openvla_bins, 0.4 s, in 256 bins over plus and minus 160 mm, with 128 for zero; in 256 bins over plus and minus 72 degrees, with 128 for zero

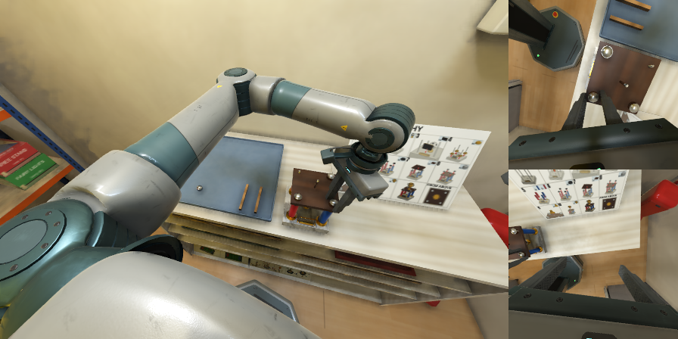R 548 39 297, 0 66 75, 88 35 -31, 128. L 235 96 498, 0 65 76, -20 -74 64, 34. Head 28 49. Camera 606, 0 -66 -75

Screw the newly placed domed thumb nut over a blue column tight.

128 128 128 128 128 128 255 128 128 128 128 85 77 67 128 128
